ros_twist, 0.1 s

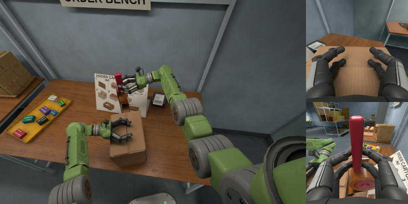R 669 65 381, 0 98 -20, 100 0 2, 15, tips 18 -15 145, 18 16 146, -18 15 146, -18 -16 146. L 473 56 230, 0 -95 -30, -100 0 0, 59, tips 18 38 146, 18 -38 146, -18 -37 147, -18 38 147. Base. Camera 108 -13 889, 63 -12 -77, -18 -98 0

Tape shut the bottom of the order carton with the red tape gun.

right_twist: {linear: {x: -0.097, y: 0.005, z: -0.033}, angular: {x: -0.01, y: 0.18, z: 0.00}}
right_gripper: {position: 0.000}
right_thumb: {thumb_x: 0.000, thumb_y: 0.000, thumb_z: 0.000}
right_index: {index_x: 0.000, index_y: 0.000, index_z: 0.000}
right_middle: {middle_x: 0.000, middle_y: 0.000, middle_z: 0.000}
right_ring: {ring_x: 0.000, ring_y: 0.000, ring_z: 0.000}
left_twist: {linear: {x: 0.000, y: 0.000, z: 0.000}, angular: {x: 0.00, y: 0.00, z: 0.00}}
left_gripper: {position: 0.060}
left_thumb: {thumb_x: 0.000, thumb_y: 0.000, thumb_z: 0.000}
left_index: {index_x: 0.000, index_y: 0.000, index_z: 0.000}
left_middle: {middle_x: 0.000, middle_y: 0.000, middle_z: 0.000}
left_ring: {ring_x: 0.000, ring_y: 0.000, ring_z: 0.000}
cmd_vel: {linear: {x: 0.000, y: 0.000}, angular: {z: 0.00}}
